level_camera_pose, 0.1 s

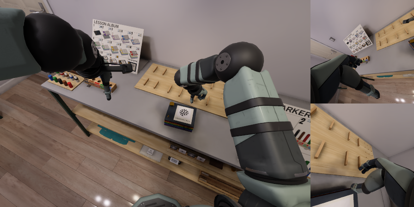R 220 566 489, -1 100 -2, 87 1 49, 41, tips 12 13 105, 20 66 105, 5 66 105, -8 33 55. L -148 305 322, 0 100 0, 21 0 -98, 81, tips 13 10 103, 18 -89 104, 3 -89 105, -11 -90 102. Base. Camera 1457, 0 77 63, 100 0 0
R555641372499600498587501549041t500500500i500500500m500500500r500500500 L463576331500600500521500402081t500500500i500500500m500500500r500500500 B500500500

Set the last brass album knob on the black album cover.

R568643373499600499586501551041m500500501
